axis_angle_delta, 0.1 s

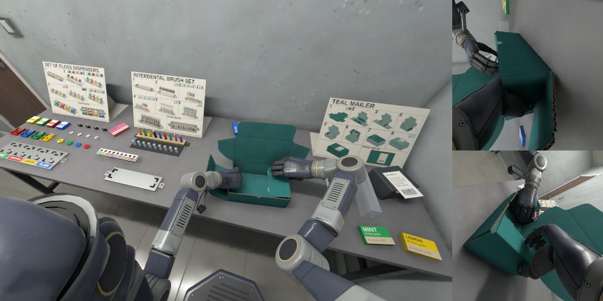R 543 -77 82, 35 29 -89, -16 95 25, 51, tips 15 11 124, 21 78 125, 4 77 126, -12 77 122, -27 82 111. L 510 117 23, 71 10 -70, -13 99 1, 0, tips 13 -40 125, 21 -54 125, 4 -52 126, -13 -50 122, -27 -50 109. Base. Camera 107 22 661, 64 20 -74, 30 -96 0

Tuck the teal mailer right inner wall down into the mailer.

right position: 0.2 -0.1 -1.2; rotation: -0.89 -0.46 -0.06 8.1; gripper: 4.6; thumb: 0.0 0.1 0.0; index: -0.1 -0.4 0.0; middle: 0.0 -0.5 0.0; ring: 0.0 -0.5 0.0; little: -0.1 0.4 -0.2
left position: 0.1 0.1 -0.6; rotation: -0.08 -0.93 -0.35 1.3; gripper: 0.0; thumb: 0.3 -1.9 -0.7; index: 0.0 0.8 -0.3; middle: 0.0 0.5 -0.2; ring: 0.0 0.3 -0.1; little: 0.1 0.1 0.0
